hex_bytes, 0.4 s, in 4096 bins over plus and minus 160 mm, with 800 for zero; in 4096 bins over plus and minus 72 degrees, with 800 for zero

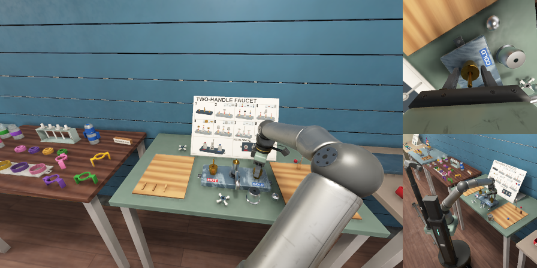R 271 524 575, -1 100 0, -49 0 -87, 51. Base. Camera 594, 0 49 87, 100 0 0

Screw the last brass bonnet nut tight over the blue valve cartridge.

8048048047FA7FD4B5897800800800
